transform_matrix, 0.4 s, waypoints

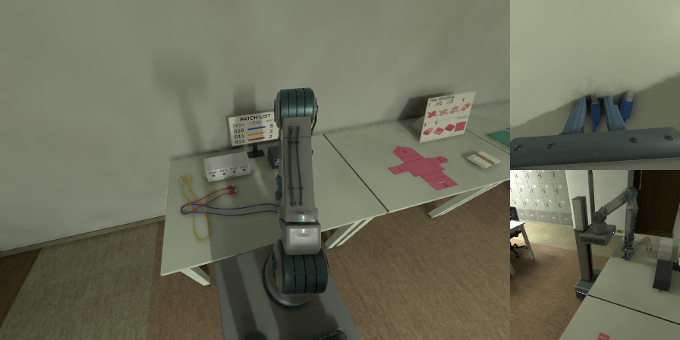R 378 -145 15, -3 -7 -100, -94 35 0, 26. Base. Camera -2 128 813, 63 -19 -76, -29 -96 0
matrix: -0.351 -0.936 -0.030 0.378 -0.933 0.352 -0.074 -0.145 0.080 0.001 -0.997 0.015; gripper: 0.026
base: 0.000 0.000 0.000

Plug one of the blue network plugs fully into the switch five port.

matrix: -0.352 -0.936 -0.028 0.378 -0.933 0.353 -0.074 -0.145 0.079 0.000 -0.997 0.014; gripper: 0.000
